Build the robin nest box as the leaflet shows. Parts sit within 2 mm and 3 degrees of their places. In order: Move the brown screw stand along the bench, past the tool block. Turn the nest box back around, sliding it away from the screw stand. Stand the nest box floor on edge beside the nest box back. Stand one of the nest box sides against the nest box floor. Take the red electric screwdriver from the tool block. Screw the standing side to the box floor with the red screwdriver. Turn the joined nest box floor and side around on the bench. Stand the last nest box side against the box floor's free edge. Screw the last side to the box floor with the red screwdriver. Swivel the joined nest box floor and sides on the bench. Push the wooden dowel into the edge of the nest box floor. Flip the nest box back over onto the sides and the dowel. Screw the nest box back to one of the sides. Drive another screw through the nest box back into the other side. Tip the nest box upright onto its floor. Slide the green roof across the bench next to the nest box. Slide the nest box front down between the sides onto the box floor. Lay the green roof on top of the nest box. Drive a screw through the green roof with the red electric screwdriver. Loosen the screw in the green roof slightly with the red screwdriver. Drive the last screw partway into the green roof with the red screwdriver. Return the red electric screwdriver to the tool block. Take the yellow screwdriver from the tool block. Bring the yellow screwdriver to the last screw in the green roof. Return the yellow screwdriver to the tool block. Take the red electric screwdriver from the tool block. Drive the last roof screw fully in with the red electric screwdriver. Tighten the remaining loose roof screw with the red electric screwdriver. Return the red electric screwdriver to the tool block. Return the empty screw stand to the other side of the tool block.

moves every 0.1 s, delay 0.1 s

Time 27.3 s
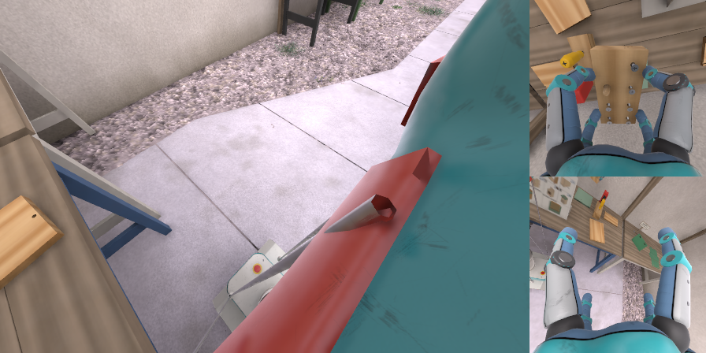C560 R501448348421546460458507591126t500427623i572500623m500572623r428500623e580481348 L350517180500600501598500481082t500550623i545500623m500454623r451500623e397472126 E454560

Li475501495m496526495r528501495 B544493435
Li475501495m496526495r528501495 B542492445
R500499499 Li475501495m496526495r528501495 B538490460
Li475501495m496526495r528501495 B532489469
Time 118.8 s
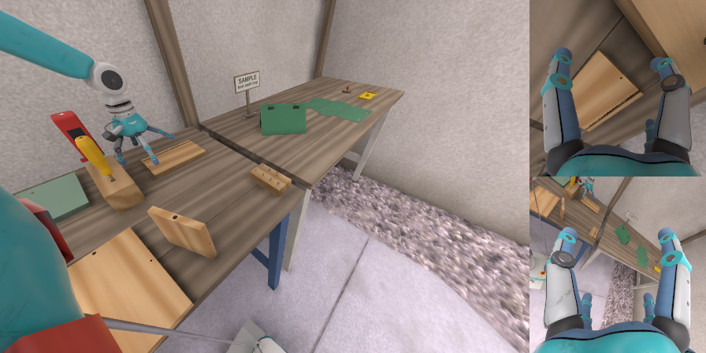C543 R613454246448546572583507556126t500427623i572500623m500572623r428500623e625487167 L406583369500600500432500427126t500560624i578500621m500402607r422500621e383482318 E535542

Lt500458498
Lt500457489
Lt500460476
Lt500465471
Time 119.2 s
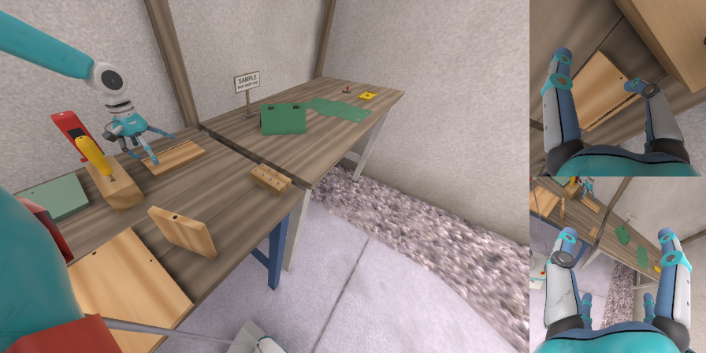C543 R613454246448546572583507556126t500427623i572500623m500572623r428500623e625487167 L406583369500600500432500427100t500515623i578500621m500402607r422500621e383482318 E535542

Lt500475469
hold
hold
L500504500
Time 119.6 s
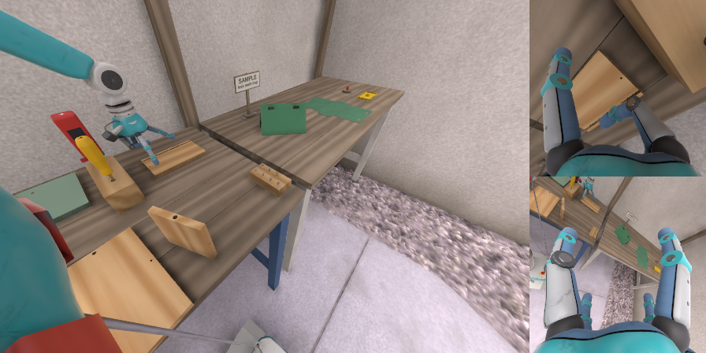C543 R613454246448546572583507556126t500427623i572500623m500572623r428500623e625487167 L406583369500600500432500427063t500478588i578500621m500402607r422500621e383482318 E535542

L500510500
L500514500500501500500
L500516500
L500515501
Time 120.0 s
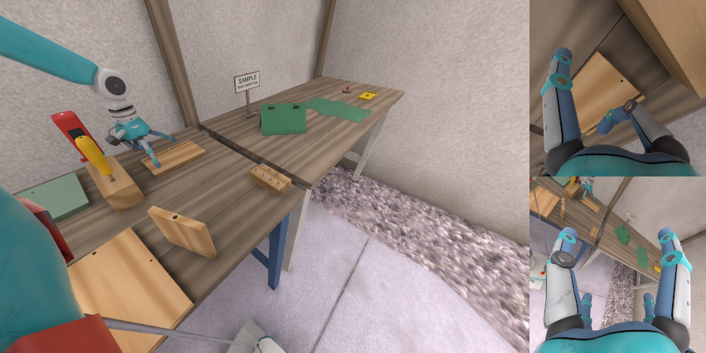C543 R613454246448546572583507556126t500427623i572500623m500572623r428500623e625487167 L406588369500600500432500427061t500477585i578500621m500402607r422500621e385487319 E535542

L500512501500501499500
L500506500
L500501499500500500500
hold
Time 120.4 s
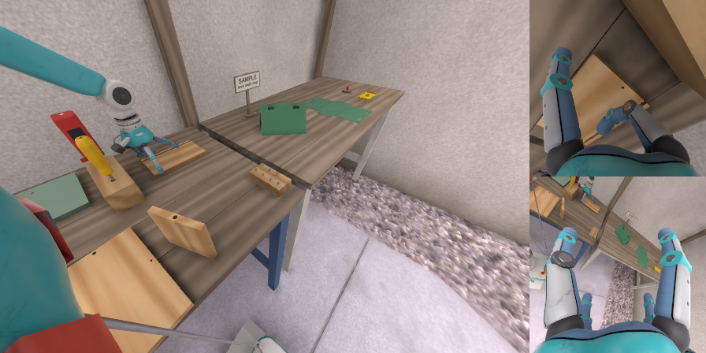C543 R613454246448546572583507556126t500427623i572500623m500572623r428500623e625487167 L406592369501600500431500428061t500477585i578500621m500402607r422500621e386491319 E535542

L500499500
hold
hold
L500500500
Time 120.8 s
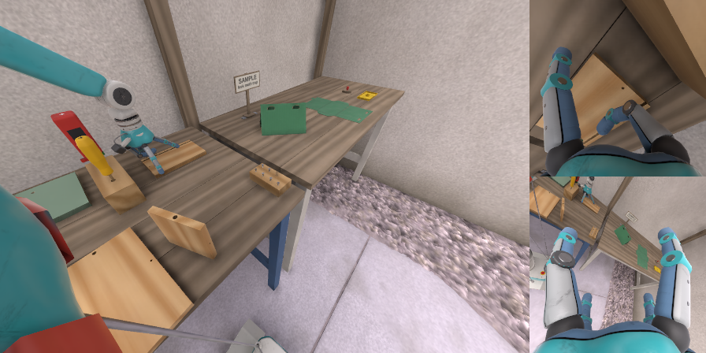C543 R613454246448546572583507556126t500427623i572500623m500572623r428500623e625487167 L406592370500600500431500428061t500477585i578500621m500402607r422500621e386491319 E535542

L500503500
L500505500
L499506500
L499505499
